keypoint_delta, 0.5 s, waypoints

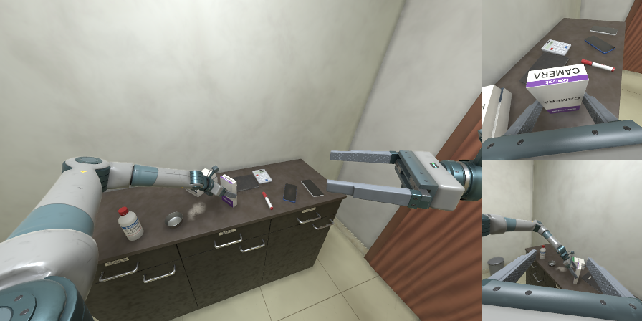R 217 207 309, -86 19 47, 48 -1 88, 128. L -73 610 681, 48 72 51, 74 -1 -67, 93. Camera 696, 0 51 86, 100 0 0

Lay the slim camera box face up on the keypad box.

R500500500500500500500500500 L491432510497473557465536460
